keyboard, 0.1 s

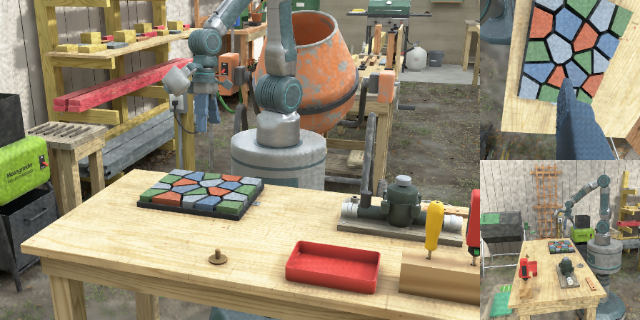R -115 430 1535, -5 98 -17, -32 -18 -93, 90. Base. Camera 625, 0 33 95, 100 1 0

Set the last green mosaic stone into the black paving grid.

esc
